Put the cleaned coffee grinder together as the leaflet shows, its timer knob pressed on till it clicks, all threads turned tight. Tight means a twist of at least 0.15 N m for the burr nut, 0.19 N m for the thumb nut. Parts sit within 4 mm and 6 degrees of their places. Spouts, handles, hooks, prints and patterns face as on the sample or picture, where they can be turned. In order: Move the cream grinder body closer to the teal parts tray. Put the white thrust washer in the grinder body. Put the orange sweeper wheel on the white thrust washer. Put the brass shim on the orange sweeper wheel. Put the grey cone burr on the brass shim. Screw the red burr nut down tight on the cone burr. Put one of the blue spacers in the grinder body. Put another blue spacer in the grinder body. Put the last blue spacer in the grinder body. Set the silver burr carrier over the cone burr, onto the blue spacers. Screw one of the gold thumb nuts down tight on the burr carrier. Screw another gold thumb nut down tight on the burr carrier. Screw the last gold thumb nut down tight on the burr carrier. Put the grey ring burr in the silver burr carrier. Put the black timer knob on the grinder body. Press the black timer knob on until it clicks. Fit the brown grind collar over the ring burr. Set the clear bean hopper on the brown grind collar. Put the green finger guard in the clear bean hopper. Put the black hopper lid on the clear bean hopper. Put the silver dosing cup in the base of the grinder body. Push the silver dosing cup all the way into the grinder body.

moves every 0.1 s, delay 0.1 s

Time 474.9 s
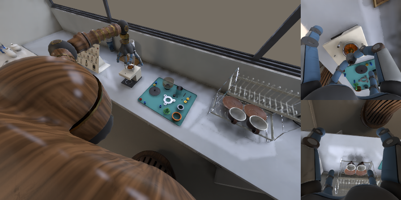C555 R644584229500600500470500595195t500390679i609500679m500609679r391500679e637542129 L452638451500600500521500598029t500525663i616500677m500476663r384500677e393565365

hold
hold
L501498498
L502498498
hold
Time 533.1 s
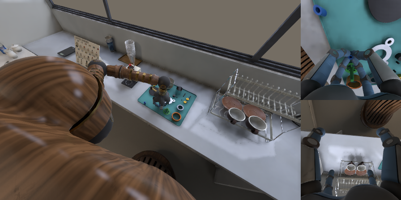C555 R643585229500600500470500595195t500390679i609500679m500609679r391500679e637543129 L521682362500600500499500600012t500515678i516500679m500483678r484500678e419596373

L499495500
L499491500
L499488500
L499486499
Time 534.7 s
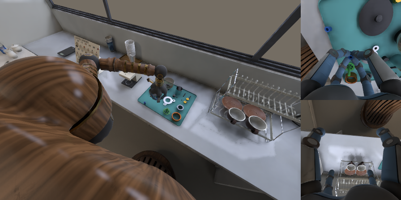C555 R643585229500600500470500595195t500390679i609500679m500609679r391500679e637543129 L513668376500600500497500600012t500515678i516500678m500483678r484500678e409584373

L473479541500496500500
L473479541500497500500
L474478541501497500500e485480495
L474479541501496500500
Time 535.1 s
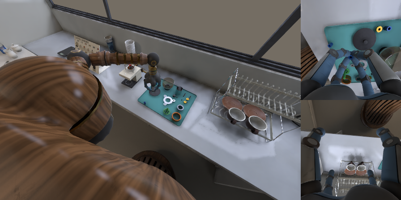C555 R644585229500600500470500595195t500390679i609500679m500609679r391500679e637543129 L501658395500600500491500600012t500515678i516500678m500483678r484500678e401576369

L474479541500496500500
L473479541500497500500
L473478541501497501500
L474479540501496501500e496485499
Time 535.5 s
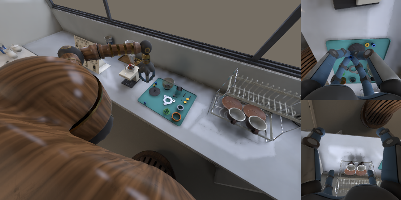C555 R644585229500600500470500595195t500390679i609500679m500609679r391500679e638543129 L490649413500600500486500599012t500515678i516500678m500483678r484500678e396571367

L474479540501496500500e498484500
L474478541501497500500e500486501
L474478540501497500500e505489504
L474478541501496501500t500493496i489499495m499509496r509502496e506490504
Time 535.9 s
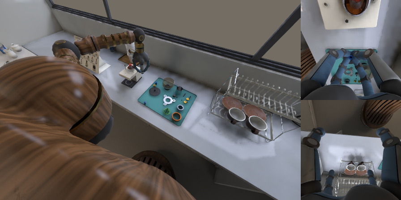C555 R644585229500600500470500595195t500390679i609500679m500609679r391500679e637543129 L478639432500600500481500598012t500515678i516500678m500483678r484500678e396565367

L473480541501496501500t500491495i488499494m499511495r511502495e510489507
L474481540500497500500i486500493m499512494r512501494e510490507
L474482541501497500500t500490495i486500492m500513493r513501493e513492508
L474487541501497500500e515494508
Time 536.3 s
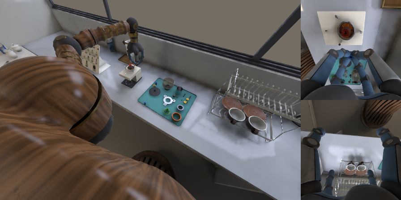C555 R644585229500600500470500595195t500390679i609500679m500609679r391500679e638543129 L467631450500600499475501597012t500514678i515500679m499483678r484500678e400561370

L477498534501498501500e516500509
L483507526e514504508
L491510514e509504505
L497509504
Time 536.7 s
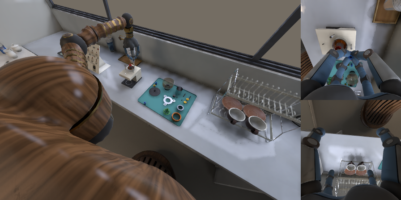C555 R644585229500600500470500595195t500390679i609500679m500609679r391500679e638543129 L459632462500600499474501596012t500514678i515500679m499483678r484500678e405561373

L499505499
L500501498501500500500
L500499498
hold
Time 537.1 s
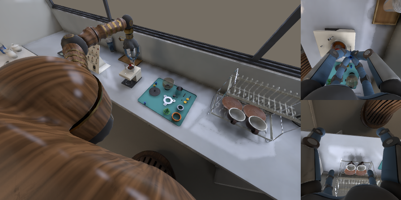C555 R643585229500600500470500595195t500390679i609500679m500609679r391500679e637543129 L459634463500600500474500596012t500514678i515500679m499483678r484500678e406562373

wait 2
L500499498
hold
L500499498
hold
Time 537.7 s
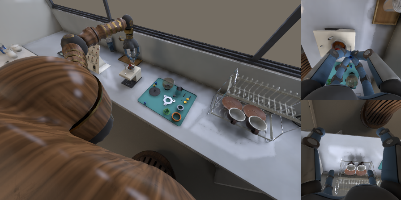C555 R644585229500600500470500595195t500390679i609500679m500609679r391500679e637543129 L459634463500600500474500596012t500514678i515500679m499483678r484500678e405562373

L500499499
hold
L500500499
L499502499
L499503499
L499504499
L500504499
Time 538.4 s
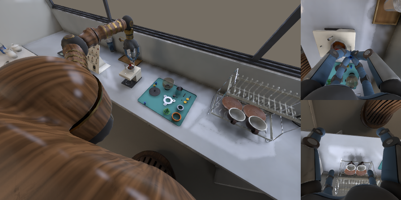C555 R644585229500600500470500595195t500390679i609500679m500609679r391500679e637543129 L459636463500600500474500596012t500514678i515500679m499483678r484500678e405563373

L500504499
L500504499
L500504498
L500504498
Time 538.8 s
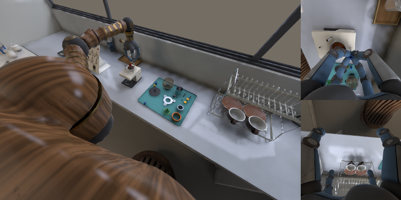C555 R644585229500600500470500595195t500390679i609500679m500609679r391500679e637543129 L459638463500600500474500596012t500514678i515500679m499483678r484500678e406564373

L499504499
L499504499
L500504499
L500504499
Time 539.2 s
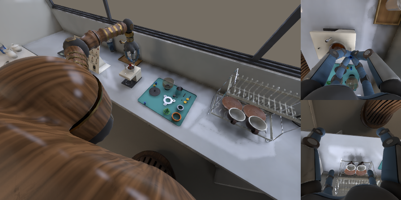C555 R644585229500600500470500595195t500390679i609500679m500609679r391500679e637543129 L459640463500600500474500596012t500514678i515500679m499483678r484500678e406566373

L500504499
L500504498
L500504498
L499504499
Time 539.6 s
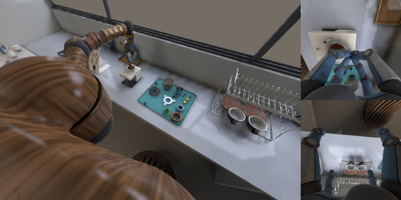C555 R644585229500600500470500595195t500390679i609500679m500609679r391500679e637543129 L459643463500600500474500596011t500514678i515500679m499483678r484500678e406567373

L499504499t500490494r513500493
L500504499
L500504499
L500504498e503499502
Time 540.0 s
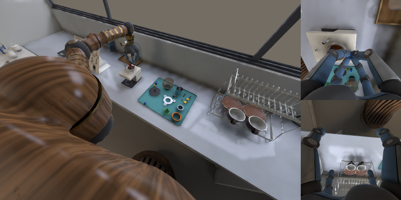C555 R644585229500600500470500595195t500390679i609500679m500609679r391500679e637543129 L459645463500600500474500596011t500514678i515500679m500483678r484500678e406568373

L500504498
L500504499
L500504499
L500503499
